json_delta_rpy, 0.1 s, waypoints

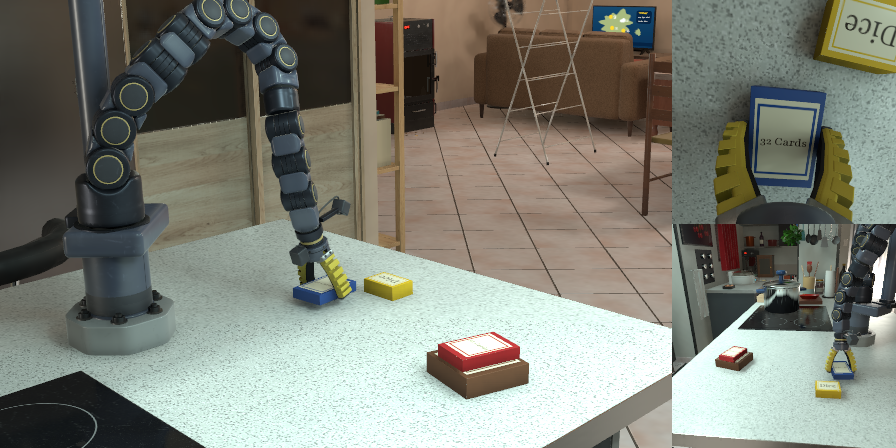R 308 149 928, 20 23 -95, 78 -63 1, 58. Camera 422 -1361 1455, -6 96 -27, 100 5 -3

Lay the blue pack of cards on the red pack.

{"arm": {"position": {"x": 14.4, "y": -19.4, "z": 31.0}, "rotation": {"roll": 0.1, "pitch": 0.0, "yaw": 0.3}, "grip": 0.54}}
